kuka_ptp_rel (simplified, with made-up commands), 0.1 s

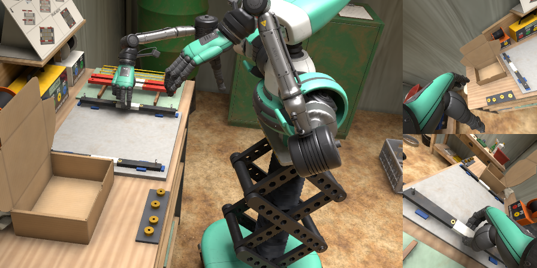R joints 92 60 -86 86 117 -66 -57, 542 -239 907, -1 -1 -100, 24 97 -1, 21, tips 15 30 125, 22 66 126, 4 66 127, -10 40 66, -21 39 59. L joints 116 67 -48 104 88 -114 34, 413 323 1268, 0 0 -100, -100 0 0, 96, tips 15 12 123, 21 -106 124, 4 -106 125, -13 -107 122, -28 -104 102. Torso joints 220. Base. Camera 589 1151 1701, -20 -81 -55, -98 18 9

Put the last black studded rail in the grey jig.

R: PTP_REL {A1 -0.16, A2 0.06, A3 0.01, A4 -0.03, A5 0.00, A6 0.08, A7 -0.16}
R: GRIP(5.5)
